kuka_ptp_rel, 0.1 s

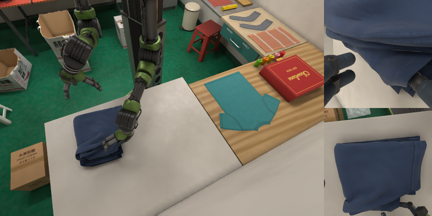R joints -53 8 109 -41 -104 -116, 391 76 254, 0 0 -100, -90 44 0, 126, tips 0 -75 146, 12 74 147, -12 74 147. L joints 24 -10 94 5 -79 -45, 474 305 71, 69 -26 -67, -63 24 -74, 54, tips 0 36 145, 12 -35 147, -12 -35 146. Torso joints 759. Base. Camera 504 617 865, -41 -28 -87, -63 77 5

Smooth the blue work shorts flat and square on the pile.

L: PTP_REL {A1 0.11, A2 0.38, A3 -0.34, A4 0.01, A5 -0.05, A6 -0.11}
L: GRIP(57.2)
